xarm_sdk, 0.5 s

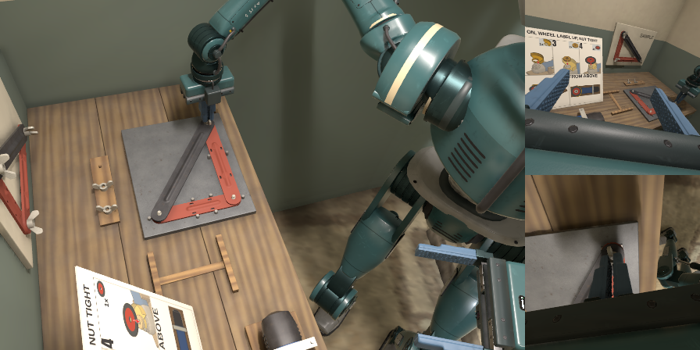R 163 -593 872, 0 0 -100, -88 47 0, 5. L 400 -17 1139, 44 -89 -9, -90 -44 4, 110. Base. Camera 738 -83 1679, -52 -30 -80, -60 79 9
right.set_servo_cartesian([162.8, -593.3, 871.9, -179.9, 0.0, -118.0])
right.set_gripper_position(36)
left.set_servo_cartesian([399.7, -17.0, 1138.7, 158.2, -84.2, -42.1])
left.set_gripper_position(850)
base.move(0.0, 0.0, 0.0)

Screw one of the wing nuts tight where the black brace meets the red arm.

right.set_servo_cartesian([175.8, -586.4, 872.0, -179.9, 0.0, -117.5])
right.set_gripper_position(306)
left.set_servo_cartesian([400.0, -17.4, 1138.6, 158.3, -84.2, -42.1])
